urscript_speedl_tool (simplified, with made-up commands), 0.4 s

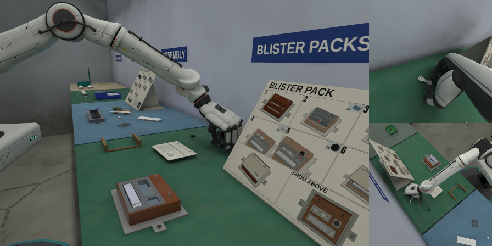R 166 319 811, 12 98 13, 86 -3 -51, 13, tips 24 42 155, 25 91 156, 9 62 105, -14 57 94, -30 55 85. Camera 321, 0 26 97, 100 0 0

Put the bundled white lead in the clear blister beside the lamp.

speedl(in_tool([-0.002, 0.000, 0.011, 0.00, 0.00, 0.00]), a=5)
rq_move(230)
set_thumb([0.000, 0.000, 0.000])
set_index([0.000, 0.000, 0.000])
set_middle([0.000, 0.000, 0.000])
set_ring([0.000, 0.000, 0.000])
set_little([0.000, 0.000, 0.000])
